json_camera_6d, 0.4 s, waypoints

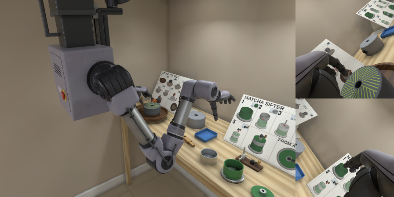R 343 53 939, 38 78 51, 51 -63 58, 96, tips 15 -12 123, 26 105 124, 5 106 125, -16 106 122, -40 102 103. L -6 15 1489, 42 81 40, -91 40 15, 41, tips 15 -8 124, 24 -85 126, 5 -44 74, -11 -40 66, -27 -37 59. Base. Camera 688, -3 -93 -36
{"right": {"position": [0.343, 0.053, 0.939], "rotation": [-0.773, -0.041, 0.633, 0.512, -0.630, 0.584], "gripper": 0.096, "thumb": [0.015, -0.012, 0.123], "index": [0.026, 0.105, 0.124], "middle": [0.005, 0.106, 0.125], "ring": [-0.016, 0.106, 0.122], "little": [-0.040, 0.102, 0.103]}, "left": {"position": [-0.006, 0.015, 1.489], "rotation": [0.038, 0.430, -0.902, -0.906, 0.396, 0.151], "gripper": 0.041, "thumb": [0.015, -0.008, 0.124], "index": [0.024, -0.085, 0.126], "middle": [0.005, -0.044, 0.074], "ring": [-0.011, -0.040, 0.066], "little": [-0.027, -0.037, 0.059]}, "base": [0.000, 0.000, 0.000]}

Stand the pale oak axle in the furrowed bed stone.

{"right": {"position": [0.343, 0.053, 0.940], "rotation": [-0.774, -0.041, 0.632, 0.510, -0.632, 0.584], "gripper": 0.096, "thumb": [0.015, -0.012, 0.123], "index": [0.026, 0.105, 0.124], "middle": [0.005, 0.106, 0.125], "ring": [-0.016, 0.106, 0.122], "little": [-0.040, 0.102, 0.103]}, "left": {"position": [-0.019, -0.019, 1.540], "rotation": [0.064, 0.512, -0.857, -0.944, 0.310, 0.115], "gripper": 0.029, "thumb": [0.015, -0.016, 0.124], "index": [0.023, -0.077, 0.126], "middle": [0.005, -0.043, 0.074], "ring": [-0.012, -0.040, 0.066], "little": [-0.027, -0.037, 0.060]}, "base": [0.000, 0.000, 0.000]}
